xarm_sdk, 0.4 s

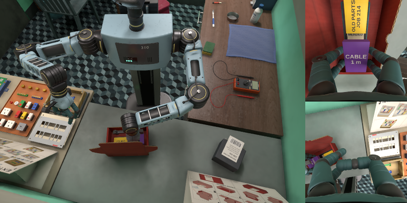R 423 -303 1081, 32 -12 -94, -34 -94 0, 0, tips 18 -30 131, 19 -21 84, -19 30 131, -19 -30 131. L 454 -21 877, -1 0 -100, -100 -6 1, 50, tips 18 33 131, 19 -34 131, -19 -33 131, -19 33 131. Base. Camera 749 104 1834, -47 -4 -88, -3 100 -3
right.set_servo_cartesian([423.1, -302.9, 1080.9, 180.0, -20.2, -20.1])
right.set_gripper_position(0)
right.move_thumb(18.4, -30.1, 131.3)
right.move_index(18.6, -20.9, 84.3)
right.move_middle(-18.6, 29.7, 130.9)
right.move_ring(-18.6, -29.5, 130.7)
left.set_servo_cartesian([453.9, -20.8, 877.4, 179.5, 0.3, -86.4])
left.set_gripper_position(382)
left.move_thumb(18.4, 32.9, 130.9)
left.move_index(18.6, -33.6, 131.0)
left.move_middle(-18.6, -33.5, 131.2)
left.move_ring(-18.6, 33.2, 131.2)
base.move(0.0, 0.0, 0.0)

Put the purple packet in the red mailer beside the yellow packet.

right.set_servo_cartesian([423.1, -302.1, 1081.1, 179.9, -20.2, -20.1])
right.move_index(18.6, -20.7, 84.2)
right.move_middle(-18.6, 30.2, 131.3)
right.move_ring(-18.6, -29.8, 130.8)
left.set_servo_cartesian([453.9, -22.2, 832.9, 179.8, -0.2, -86.5])
left.set_gripper_position(268)
left.move_thumb(18.4, 27.6, 130.3)
left.move_index(18.6, -25.6, 130.0)
left.move_middle(-18.6, -25.4, 130.2)
left.move_ring(-18.6, 25.4, 130.3)
